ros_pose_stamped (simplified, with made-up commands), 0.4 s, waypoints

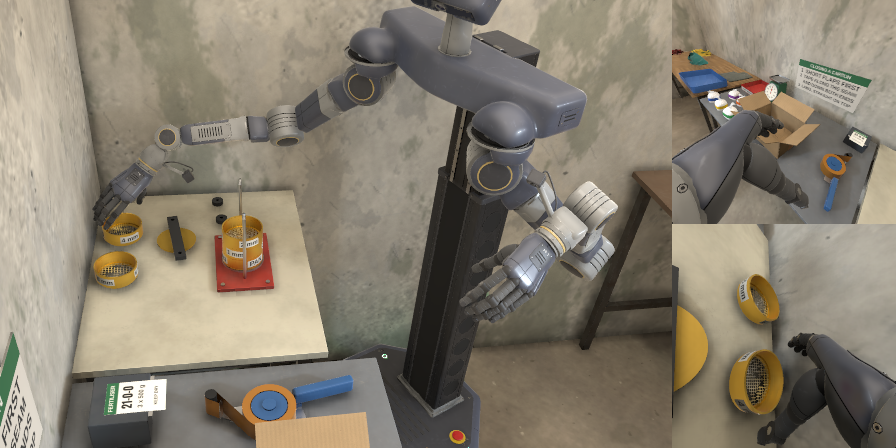R 617 -512 71, 29 -31 -90, 83 55 8, 96, tips 15 -23 117, 21 117 118, 4 117 119, -13 117 115, -27 112 97. L 278 391 380, 50 -50 -71, -78 -62 -11, 96, tips 15 12 123, 21 -106 124, 4 -106 125, -13 -107 122, -28 -104 102. Base. Camera 992 969 1132, -47 -66 -59, -84 54 7
right_pose: {position: {x: 0.6166, y: -0.5125, z: 0.0710}, orientation: {x: 0.471, y: 0.854, z: -0.068, w: 0.208}}
right_gripper: {position: 0.0960}
right_thumb: {thumb_x: 0.0152, thumb_y: -0.0227, thumb_z: 0.1169}
right_index: {index_x: 0.0211, index_y: 0.1165, index_z: 0.1177}
right_middle: {middle_x: 0.0038, middle_y: 0.1168, middle_z: 0.1192}
right_ring: {ring_x: -0.0128, ring_y: 0.1170, ring_z: 0.1151}
right_little: {little_x: -0.0275, little_y: 0.1117, little_z: 0.0969}
left_pose: {position: {x: 0.2778, y: 0.3913, z: 0.3803}, orientation: {x: 0.823, y: -0.422, z: 0.361, w: 0.117}}
left_gripper: {position: 0.0960}
left_thumb: {thumb_x: 0.0151, thumb_y: 0.0120, thumb_z: 0.1231}
left_index: {index_x: 0.0211, index_y: -0.1057, index_z: 0.1242}
left_middle: {middle_x: 0.0040, middle_y: -0.1062, middle_z: 0.1253}
left_ring: {ring_x: -0.0125, ring_y: -0.1069, ring_z: 0.1215}
left_little: {little_x: -0.0281, little_y: -0.1044, little_z: 0.1022}
base: {forward: 0.0000, left: 0.0000, turn_left: 0.000}

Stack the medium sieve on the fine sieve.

right_pose: {position: {x: 0.6175, y: -0.5141, z: 0.0262}, orientation: {x: 0.470, y: 0.855, z: -0.068, w: 0.207}}
right_thumb: {thumb_x: 0.0152, thumb_y: -0.0227, thumb_z: 0.1171}
right_index: {index_x: 0.0212, index_y: 0.1168, index_z: 0.1182}
right_middle: {middle_x: 0.0039, middle_y: 0.1168, middle_z: 0.1191}
right_ring: {ring_x: -0.0127, ring_y: 0.1170, ring_z: 0.1150}
right_little: {little_x: -0.0286, little_y: 0.1139, little_z: 0.0946}
left_pose: {position: {x: 0.2778, y: 0.3914, z: 0.3802}, orientation: {x: 0.823, y: -0.422, z: 0.361, w: 0.117}}
left_thumb: {thumb_x: 0.0150, thumb_y: 0.0119, thumb_z: 0.1231}
base: {forward: -0.0001, left: 0.0001, turn_left: 0.000}
